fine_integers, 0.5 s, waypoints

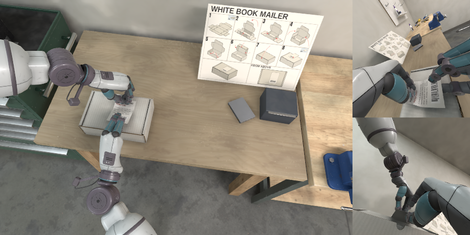R 627 13 987, 95 5 -32, 32 -17 93, 9, tips 21 36 154, 24 77 155, 8 54 93. L 725 24 965, 4 -6 -100, -48 88 -7, 0, tips 21 -54 152, 30 -69 154, 6 -64 154. Base. Camera 302 -221 1698, 46 5 -89, 15 -99 2
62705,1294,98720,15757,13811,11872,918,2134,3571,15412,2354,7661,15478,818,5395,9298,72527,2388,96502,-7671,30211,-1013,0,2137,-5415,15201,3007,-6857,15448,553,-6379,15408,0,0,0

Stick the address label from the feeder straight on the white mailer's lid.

61683,1310,98860,15787,13849,11868,114,2142,4402,15213,2373,7646,15540,852,5386,9261,72515,2409,94925,-7658,30209,-1027,0,2146,-5678,15221,2972,-6566,15355,567,-6337,15351,-15,0,0
